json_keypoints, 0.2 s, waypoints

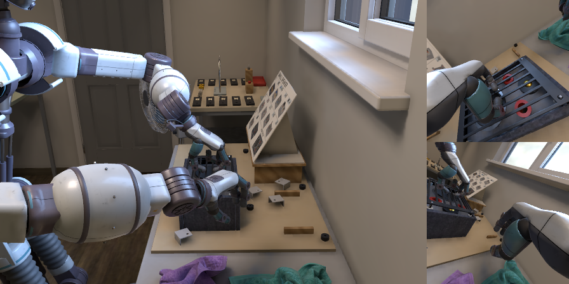R 680 -261 1036, 31 34 -89, 59 66 46, 40, tips 21 27 153, 33 88 155, 9 88 155. L 613 44 997, -3 -3 -100, -100 1 3, 10, tips 25 -37 134, 26 -79 136, 9 -56 79. Base. Camera 657 -1186 1588, -2 93 -37, 100 1 -3
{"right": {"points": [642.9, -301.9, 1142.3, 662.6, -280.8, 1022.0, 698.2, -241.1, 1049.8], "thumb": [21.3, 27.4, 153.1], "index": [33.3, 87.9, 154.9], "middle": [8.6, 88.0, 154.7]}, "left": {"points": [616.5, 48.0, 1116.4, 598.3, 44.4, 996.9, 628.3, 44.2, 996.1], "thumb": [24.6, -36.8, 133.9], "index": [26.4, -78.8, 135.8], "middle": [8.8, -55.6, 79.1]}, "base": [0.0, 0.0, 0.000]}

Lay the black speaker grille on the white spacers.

{"right": {"points": [642.9, -301.8, 1142.1, 662.5, -280.7, 1021.8, 698.1, -241.1, 1049.5], "thumb": [21.2, 26.8, 153.1], "middle": [8.6, 87.9, 154.7]}, "left": {"points": [616.5, 48.0, 1104.4, 603.3, 44.4, 984.8, 623.3, 44.2, 984.3], "thumb": [26.4, -56.1, 124.6], "index": [30.1, -60.1, 125.9], "middle": [8.8, -54.9, 79.7]}}
